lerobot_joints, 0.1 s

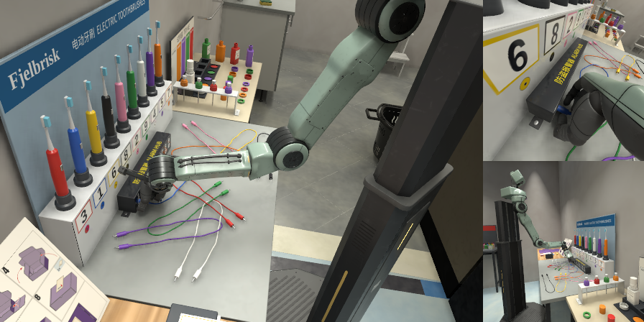R joints -62 19 69 -34 -84 119, 446 444 21, 14 31 -94, 68 -72 -13, 12, tips 22 34 129, 23 79 130, 8 52 89, -13 49 79. Torso joints 754. Base. Camera -314 815 844, 55 -58 -60, -66 -75 11
{"j1.pos": -62.3, "j2.pos": 19.1, "j3.pos": 68.9, "j4.pos": -33.5, "j5.pos": -83.8, "j6.pos": 118.6, "grip.pos": 10, "thumb_x.pos": 21.9, "thumb_y.pos": 34.5, "thumb_z.pos": 128.7, "index_x.pos": 23.2, "index_y.pos": 78.7, "index_z.pos": 130.4, "middle_x.pos": 8.0, "middle_y.pos": 52.1, "middle_z.pos": 88.7, "ring_x.pos": -13.2, "ring_y.pos": 48.9, "ring_z.pos": 78.7, "t1.pos": 754.2, "forward.pos": 0.0, "left.pos": 0.0, "turn_left.pos": 0.0}

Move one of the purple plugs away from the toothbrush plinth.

{"j1.pos": -62.0, "j2.pos": 18.0, "j3.pos": 70.4, "j4.pos": -33.3, "j5.pos": -82.7, "j6.pos": 115.9, "grip.pos": 10, "thumb_x.pos": 21.8, "thumb_y.pos": 34.6, "thumb_z.pos": 129.0, "index_x.pos": 22.9, "index_y.pos": 78.9, "index_z.pos": 130.2, "middle_x.pos": 8.0, "middle_y.pos": 52.1, "middle_z.pos": 89.1, "ring_x.pos": -13.0, "ring_y.pos": 48.9, "ring_z.pos": 79.1, "t1.pos": 754.2, "forward.pos": 0.0, "left.pos": 0.0, "turn_left.pos": 0.0}
